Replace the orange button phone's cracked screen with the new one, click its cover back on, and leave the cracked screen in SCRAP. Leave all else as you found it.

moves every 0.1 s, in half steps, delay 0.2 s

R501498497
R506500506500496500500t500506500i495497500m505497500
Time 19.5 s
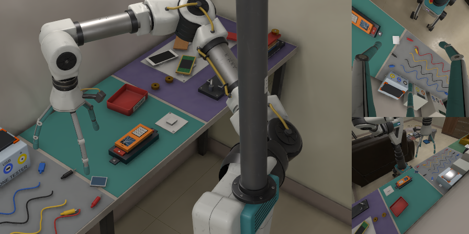C539 R439758530500600500447500415175t500404700i583548700m417548700e515687575

R512504521500492500500t500512500i490494500m510494500
R524510541502470499500t500512500i490494500m510494500
R534516561502442499500t500511500i491495500m509495500
R539520570504414500500t500511500i490495500m510495500
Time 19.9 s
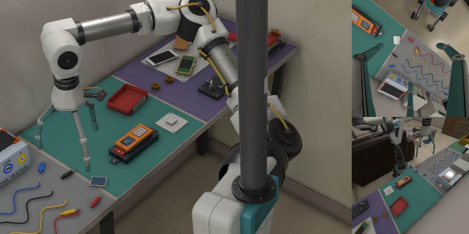C539 R440759532500600500452500412157t500416700i573542700m427542700e517688577

R539520570504398500500t500511500i491495500m509495500
R536518562504388500500t500511500i491495500m509495500
R532518555504384500500t500511500i491494500m509494500e543530530
R528518548504382500500t500511500i491494500m509494500
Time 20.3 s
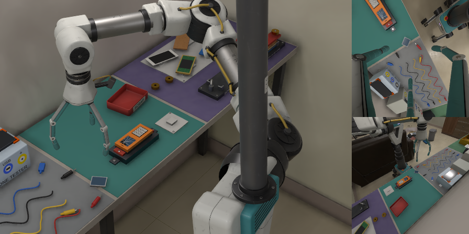C539 R446762544500600502500502400130t500430700i562536700m438536700e525694584

R527520547505382501500t500511500i490494500m510494500
R525520543505382501500t500511500i490495500m510495500
R525520543504382502500t500511500i490495500m510495500
R526522540504380502500t500512500i490494500m510494500
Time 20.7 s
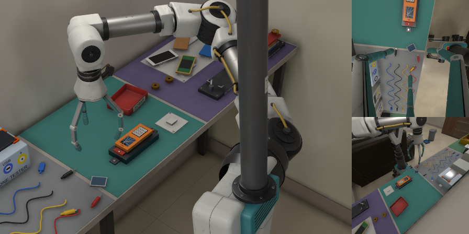C539 R451766553497600503566504425097t500447700i548528700m452528700e532698588

R524524541502380503500t500502500i498499500m502499500e552538525
R524526541502380503500t500511498i487492498m513492498e553536522
R524528541502382503500t500502500i498499500m502498500e552538521
R524532541502382503500t500507499i491495499m509495499e551538519
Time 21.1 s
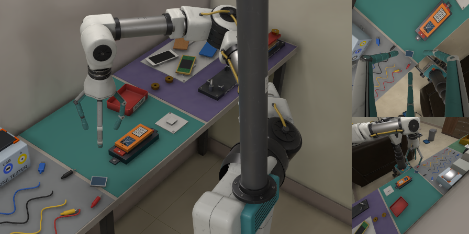C539 R454770559494600501596506473079t500455699i540523699m460523699e540704592

R524536544500382504500t500497501i502501501m498502501e552540518
R526542548499380503500
R529552553499382503500
R529564557499396503500
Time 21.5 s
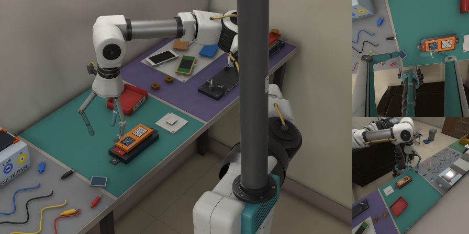C539 R457776566493600497593508537072t500457700i536521700m464521700e547710595

R531576561499420503500m499500500
R529574553498448501500
R524562541
R514542524
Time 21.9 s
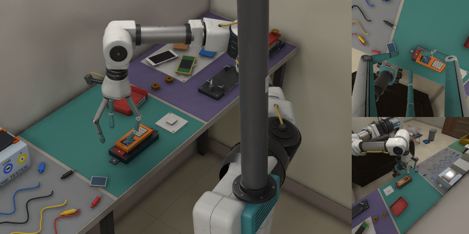C539 R463788576494600493563509577074t500457700i537521700m462522700e554717597

R509524511
R505510504
hold
hold
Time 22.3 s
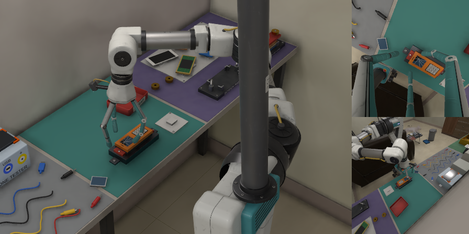C539 R464793579494600492561510579074t500457700i537521700m462522700e556720597

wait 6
R500496496
R500494493
hold
hold
hold
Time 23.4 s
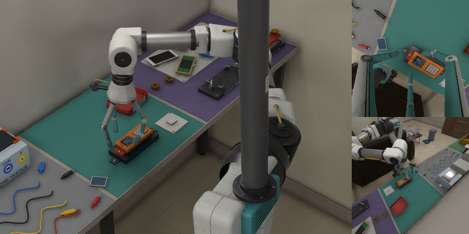C539 R464793579494600492561510579074t500457700i537521700m462522700e556720597

R501500497
R501512497
R501524497
R502534499
R502536499e503510501
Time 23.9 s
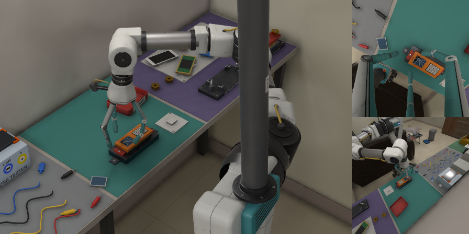C539 R464794578494600492561509579074t500457700i537521700m462522700e556720597

R501532497
R501526497
R501518497
R501508497
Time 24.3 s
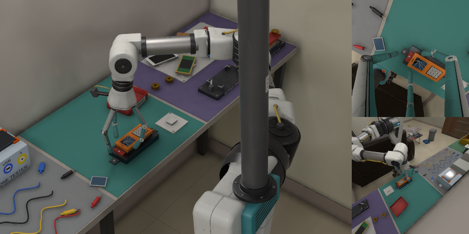C539 R464799579494600492561509579074t500457700i537521700m462522700e556722597

hold
hold
R502498499t500503500i497499500m503498500
R503500501t500509500i492496500m507496500
R504500502t500512500i489494500m511494500
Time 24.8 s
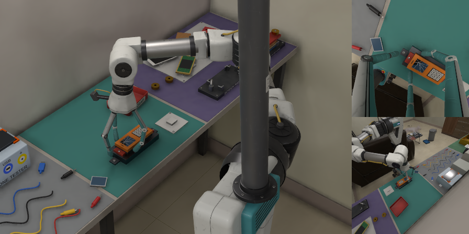C539 R464801579494600492561509579073t500457700i537521700m463522700e556722597

R505500504t500512500i489494500m511494500
R506498503t500501499i498499499m501499499
R506498503t500505498i489495497m510495497
Rt500514495i476488492m524488492
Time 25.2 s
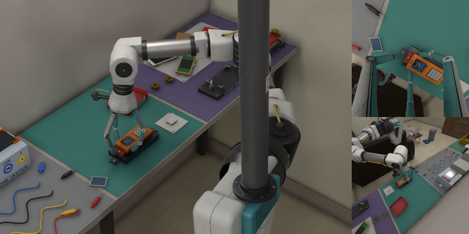C539 R465801580494600492561510579054t500470700i531516700m469516700e557722597

Rt500526492i462481487m536481487
R502496499t500522493i461482486m538482486
R500496496t500511496
Rt500507497
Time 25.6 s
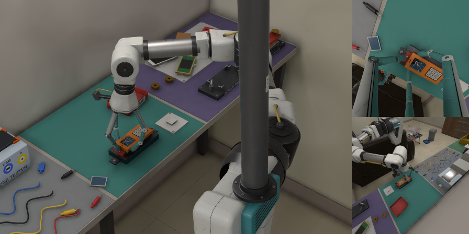C539 R466802581494600492561509579037t500488693i530510699m471510698e558722597

Rt500506498i462487487m537487487
Ri463487487m536488487
hold
Rt500506498
R500492496m536488488
R500490496
R499486494i462488487
R499484494
R500484496
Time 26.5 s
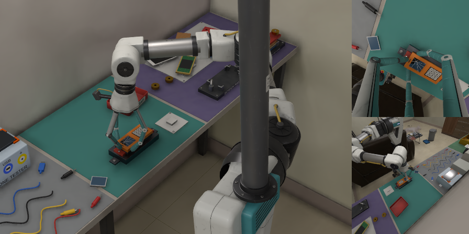C539 R465801580494600492561509579037t500488693i530510699m471509698e558722597

R500486496
R501486497m537489487
R501484497
R500480496i462488487
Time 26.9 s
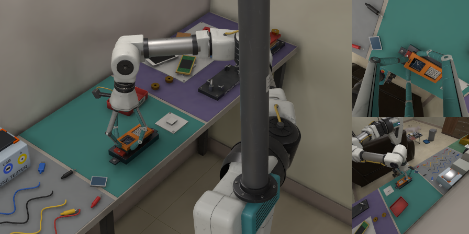C539 R465799580494600492561509579037t500488693i530510699m471509698e558722597

R501476497
R501474497i461488487m538489487
R501474497t500507498
R501478497
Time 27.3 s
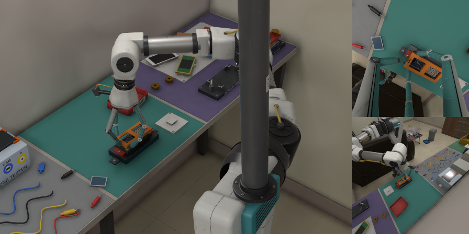C539 R465797580494600492561510579037t500488693i530509699m471509698e558721597

R501484497
Ri461489487
Rt500506498m538490487
hold
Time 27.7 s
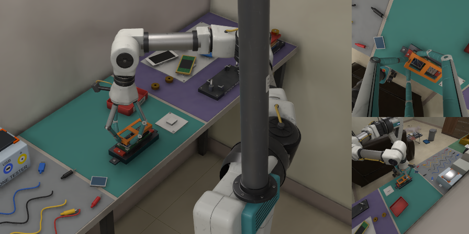C539 R465794580494600492561510579037t500488693i530509699m471509698e558720597

R501496497
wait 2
R487496505t500505499i463491488m536491489
R471498517t500504499i464491488m535492489
R443498533502500499500t500503499i465492489m534493489
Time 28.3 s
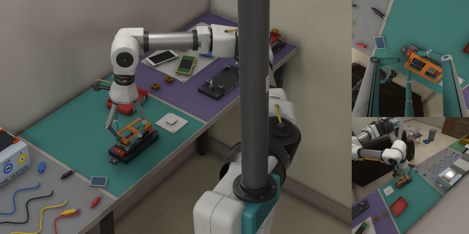C539 R465794580494600492561510579037t500487694i530510699m471509698e557720597

R421500547503498498500t500503499m533493490e421494491
R403504557507500496500i466493490e399496485
R397514561509500495500i467493490m533494490e390498479
R407538555t500502499
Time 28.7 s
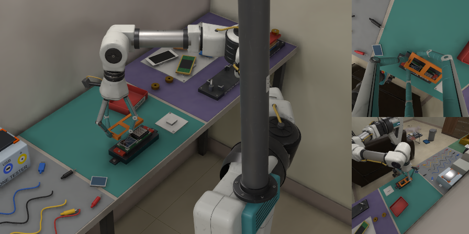C539 R452794589496600494561507579037t500487694i530510699m471509698e546719596

R426562544506500499500t500502500m532494491
R453568527504500500500
R475562512i467494491
R490546503m532495491
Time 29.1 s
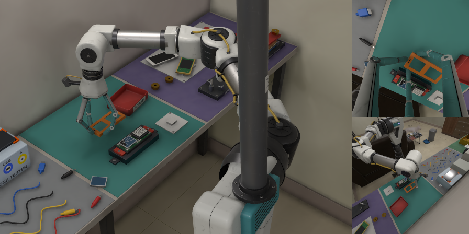C539 R441803596498600496561504579038t500486694i530510699m471509698e532722593

R497532499
hold
hold
hold
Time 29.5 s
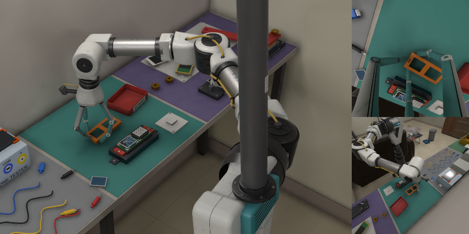C539 R440809596498600497561504579038t500487694i530510699m471510698e530725592

R501498497
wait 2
R501498497t500501499i483496496m516497496
Rt500501500i500500501m500500501
Rt500499500i501501500m499501500
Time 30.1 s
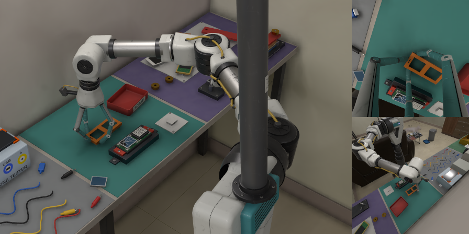C539 R440809596498600497561504579038t500486694i530510699m471510698e530725592

Rt500498500i501501500m499501500
Rt500497500i501501499
Rt500497501i502502500m499501500
Rt500484503i507508500m494507500
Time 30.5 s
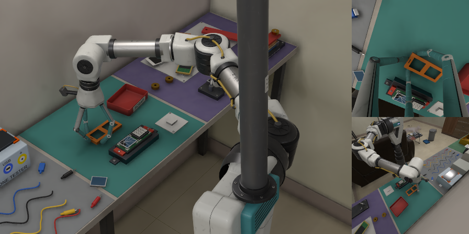C539 R440809596498600497561504579043t500484694i532511699m468511699e530725592

Rt500477504i512513501m488514501
R501488497t500480503i512515500m488515500
R501474497t500489502i509512501m490513501
R501450497t500495501i502504500m498505500
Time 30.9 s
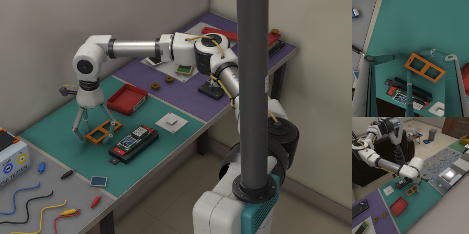C539 R440809596498600497561504579077t500462698i542523699m458523699e530725592

R501428497i496497500m504497500
R502422496i493494500m507494500
R501432497i494495500m506495500
R501454497
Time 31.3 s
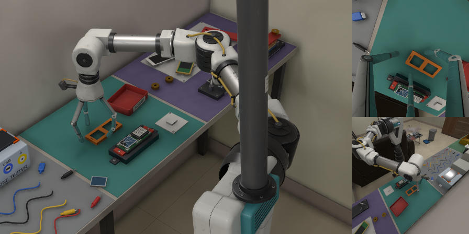C539 R440800596497600497561504579080t500457699i542524699m459525699e531722592

R501474497i498499500
hold
hold
hold
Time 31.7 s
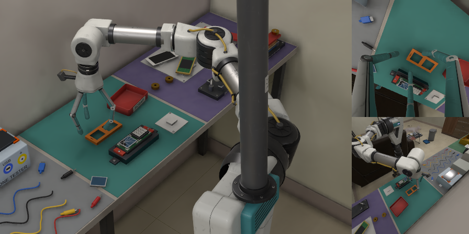C539 R440795596498600497561504579075t500457699i538522699m462522699e531719592

hold
Rt500497501i502501501m498501501
Rt500484503i513508503m487507503
Rt500469503i529517503m471516503
Rt500457499i534520500m466519500
Ri531517497m469518497
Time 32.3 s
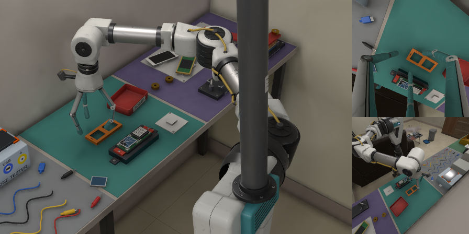C539 R440795596498600497561504579096t500446702i547527702m453527702e531719592

Rt500480497
hold
hold
hold
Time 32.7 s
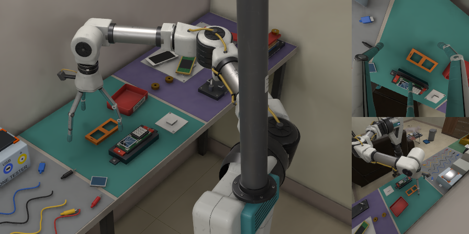C539 R440795596498600497561504579175t500405700i583547700m417548700e531719592

R504494495t500506500i495498500m505497500
R508492493t500512500i490495500m510494500
R513488490t500512500i491495500
R518488487498500501500t500511499i491495499m509495499
R528490484495500503500t500511500i491495500m509495500
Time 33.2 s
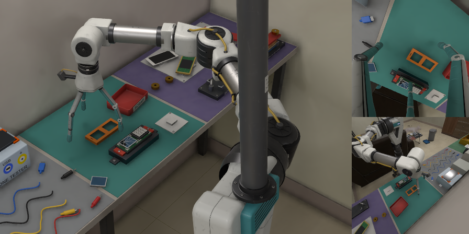C539 R441794596498600497561504579158t500415700i574543700m426543700e532719592

R536492481491500505500t500512500i491495500m509495500
R543494479485500511500t500513500i490494500m510494500e566508517
R549494476481500516500t500512500i491495500m509494500
R555496475474500520500t500512500i491494500m510494500
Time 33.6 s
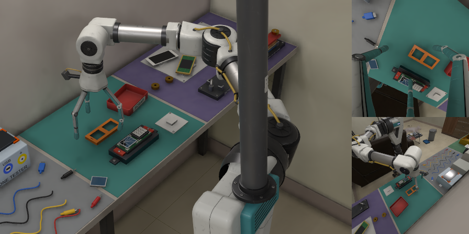C539 R445793594496600494561507579134t500428700i564537700m436537700e539720594

R558498476469500523500t500512500i490494500m510494500
R559500475466500525500t500512500i490494500m510495500
R560500476467500526500t500512500i490495500m510494500
R558500476469500525500t500512497i490494500m510494500
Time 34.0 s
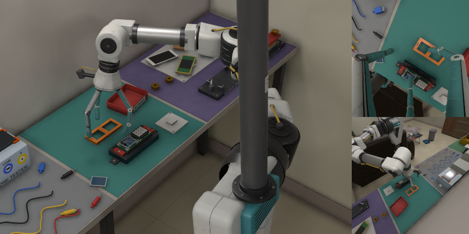C539 R453793589483596478559527576099t500447699i550529700m450529700e555723597

R555500475473500521500t500512487i490494500m510494499
R549502476478500518500t500512476i490494490m510494488
R542504477484500512500t500510473i489494478m511494478
R536506481489500509500t500504487i490494470m510495471
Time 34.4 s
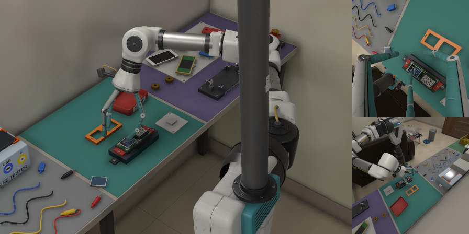C539 R461793584472589464554546571066t500464685i536521697m464520696e570728597

R526506485t500502493i498499487m503499487
R516508488t500500499i499500493m500500494
R509508492t500504496i498499503m501499503
Rt500500499i498499494m501499495
